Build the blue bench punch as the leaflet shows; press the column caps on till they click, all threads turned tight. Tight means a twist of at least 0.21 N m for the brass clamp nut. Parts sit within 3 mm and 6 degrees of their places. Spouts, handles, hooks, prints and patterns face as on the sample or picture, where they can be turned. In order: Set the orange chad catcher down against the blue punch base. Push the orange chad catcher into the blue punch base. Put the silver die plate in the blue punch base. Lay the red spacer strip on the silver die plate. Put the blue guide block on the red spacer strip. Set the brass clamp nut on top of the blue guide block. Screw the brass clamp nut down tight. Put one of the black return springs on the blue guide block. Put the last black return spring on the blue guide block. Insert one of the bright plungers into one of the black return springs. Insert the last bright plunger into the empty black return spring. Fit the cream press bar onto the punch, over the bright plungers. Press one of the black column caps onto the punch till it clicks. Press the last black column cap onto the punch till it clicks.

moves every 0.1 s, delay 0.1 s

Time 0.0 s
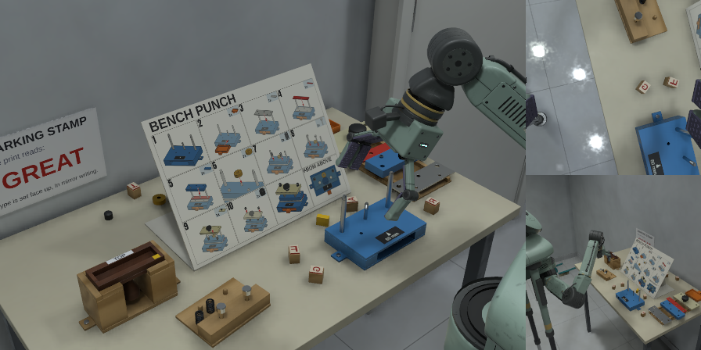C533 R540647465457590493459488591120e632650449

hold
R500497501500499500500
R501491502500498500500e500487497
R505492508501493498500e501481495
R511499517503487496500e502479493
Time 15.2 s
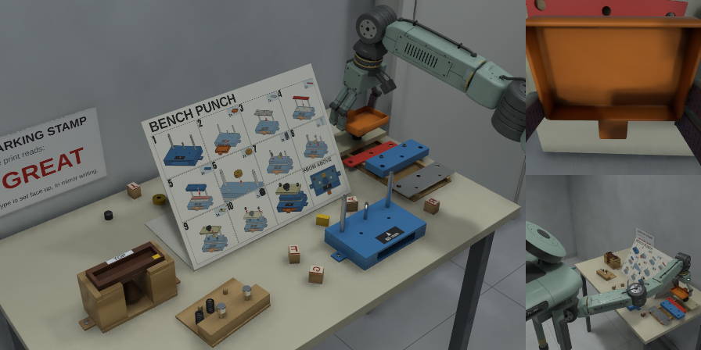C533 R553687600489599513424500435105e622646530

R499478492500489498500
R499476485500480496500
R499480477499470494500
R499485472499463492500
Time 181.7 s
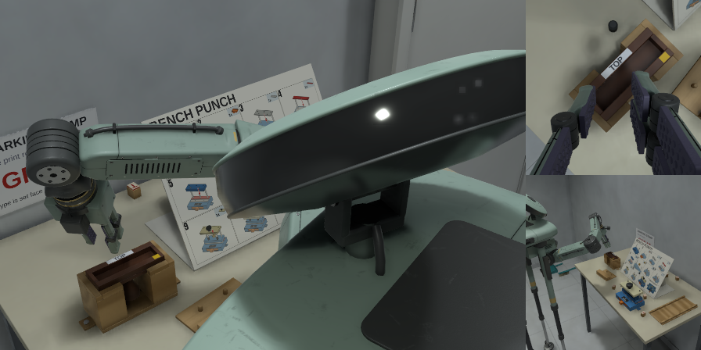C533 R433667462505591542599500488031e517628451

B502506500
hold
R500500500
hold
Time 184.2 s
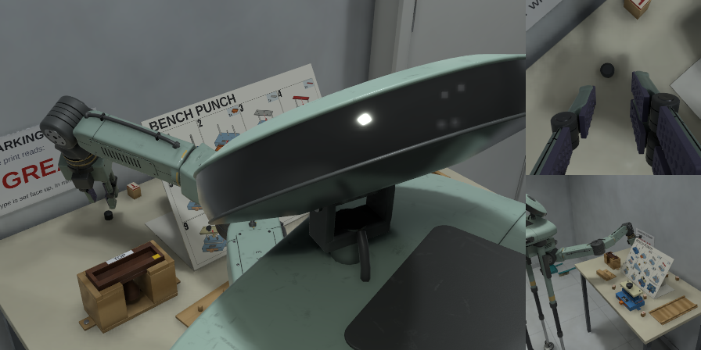C533 R416691527503591541600500494031e491646454

R498507505
hold
hold
hold
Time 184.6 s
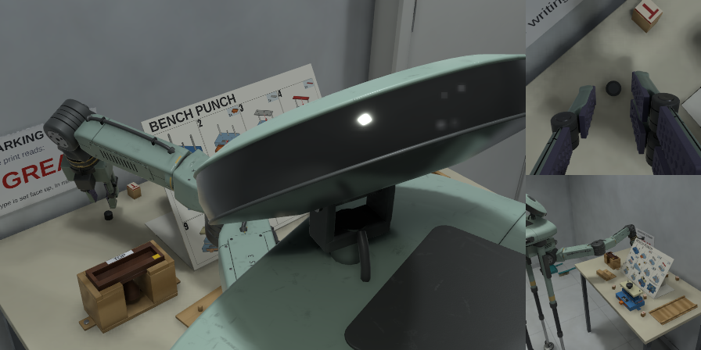C533 R415694531502591542600501495031e488648454

R501507504
R501514507
R501520509500500499500
R499521508
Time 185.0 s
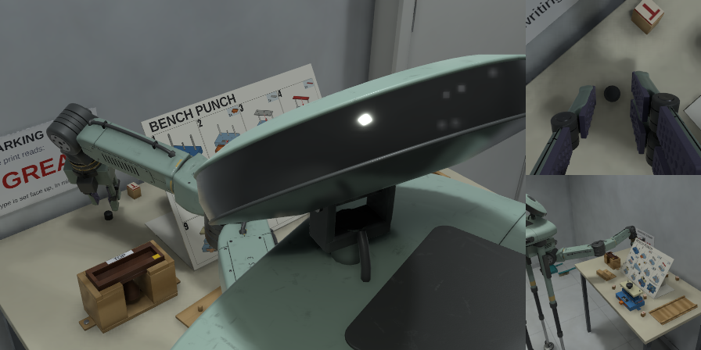C533 R416698533502591542600500495031e488650454

R499520506
R500516502
R501509501
hold
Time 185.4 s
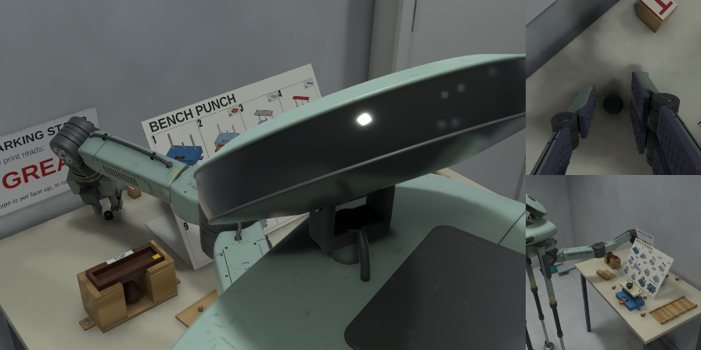C533 R416705535502591542600500495031e486654454

hold
R500500500500500500478
hold
hold
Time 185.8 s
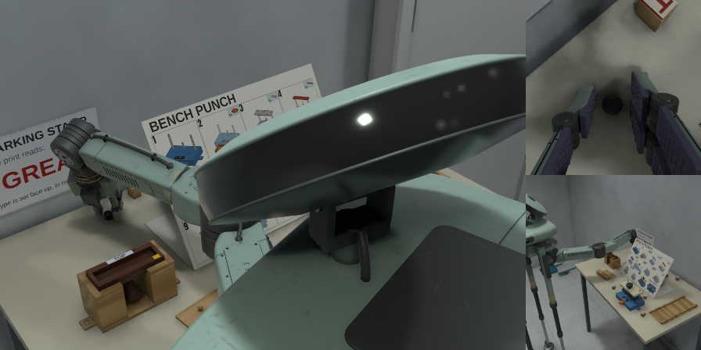C533 R416706535502591542600500495028e486655455

hold
hold
hold
hold
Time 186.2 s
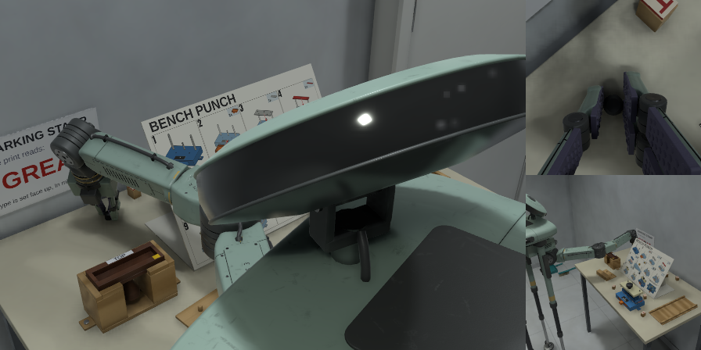C533 R416706535502591542600500495017e486655455

hold
hold
hold
R500493500
R500484499e500490499
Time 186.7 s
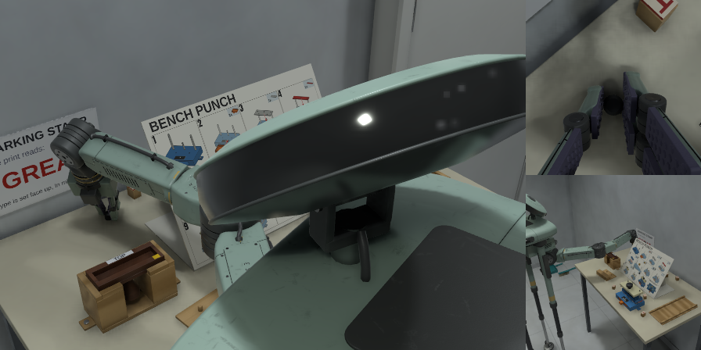C533 R416706535502591542600500495016e486655455

R501472495e505482498
R502465488
R504464475500501500500
R506466462500502500500
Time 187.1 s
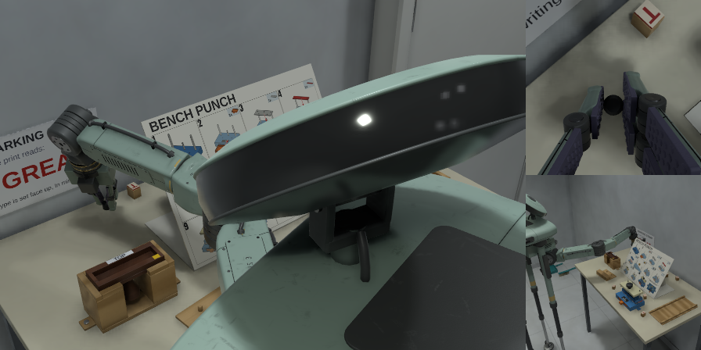C533 R416696533502591542600500495016e488649454

R508469455
R508470452499502500500e527479497
R510471451499502500500
R514472450499503500500
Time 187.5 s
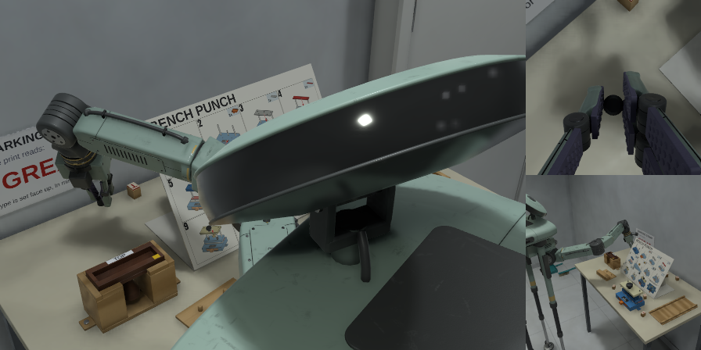C533 R419683516503590543600501493016e499641454

R520476451
R526481452498503499500e530485494
R533485454498503499500e535486492
R539488457499503499500e539490491
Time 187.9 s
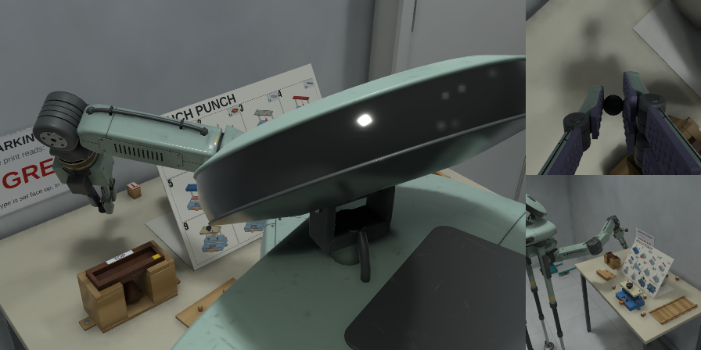C533 R426673496504590543599501490016e511634452

R543492460499503500500e542494489
R545494464
R550495471499503499500
R554495481499503499500e547502482
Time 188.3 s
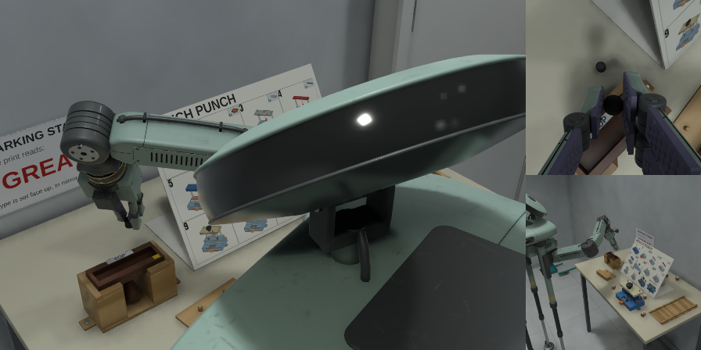C533 R443669479505590543599501486016e528631447

R557496493499503499500e551495474
R558497503498503500500e551491468
R556497514499503500500e546497469
R555497521499503500500e540508474
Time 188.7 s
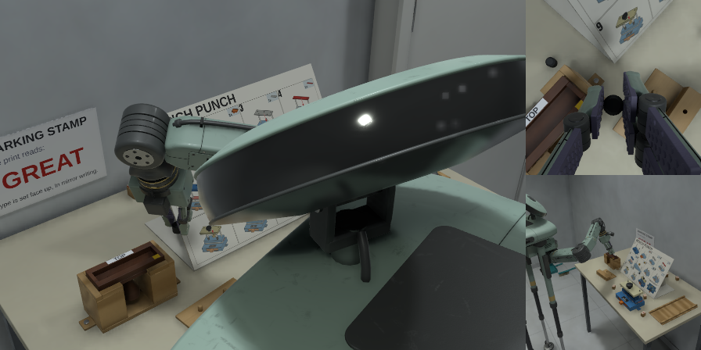C533 R465667475507590542598500483016e548630438

R553499527e533513478
R552499530500502499500e528512480
R549499530501502499500e523511482
R549499530501503500500e520510483
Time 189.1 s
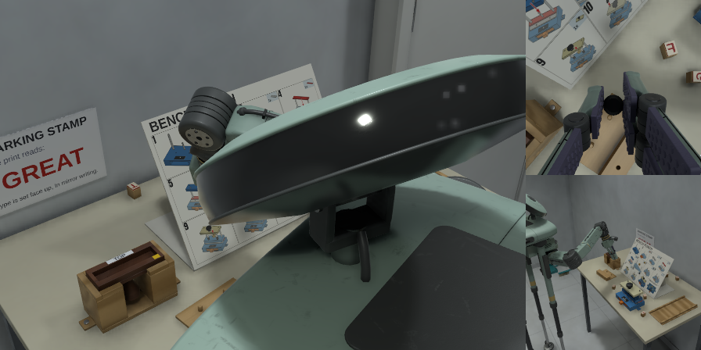C533 R487666485508591541598500480016e563634428

R549499531e517510485
R549498531501502500500e514508487
R550499531501502499500e512507488
R549499530501502499500e509506491
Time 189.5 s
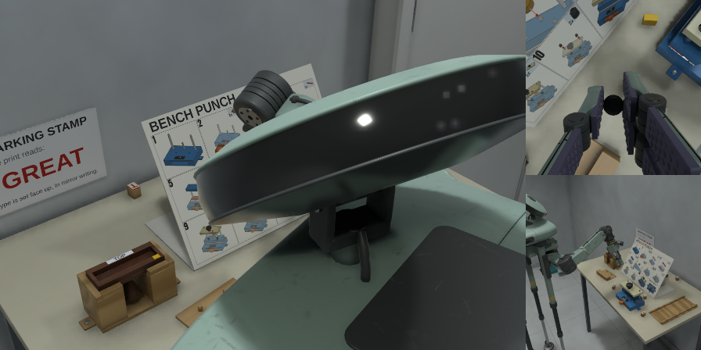C533 R507666498509591541597500477016e570638421

R550499530500502500500e507506493
R549498530500503500500e505504495
R549499530e503503497
R548499530501502499500e500503501
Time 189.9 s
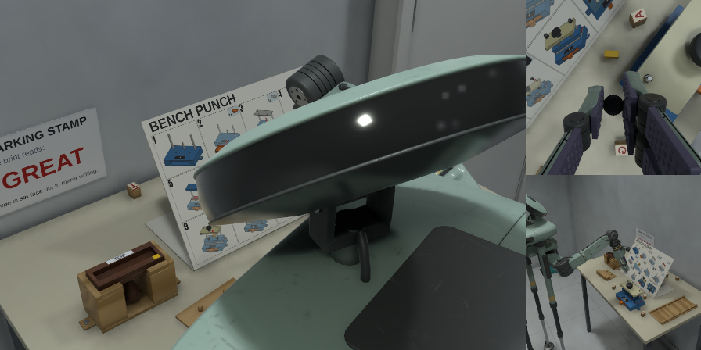C533 R528665510511591540596500474016e573641418

R549499530501502499500e498503504
R548499530501502500500e496501506
R544501528501502500500e495501507
R539505525501502499500e494503509
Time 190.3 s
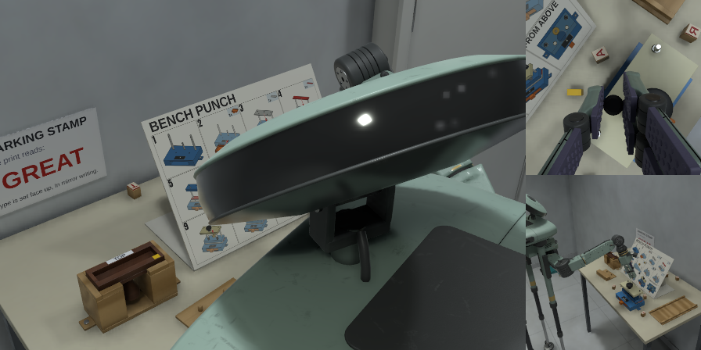C533 R548665522512591540596500471016e573642420

R529512521e495506508
R520517516e497508506
R513518512
R509515508
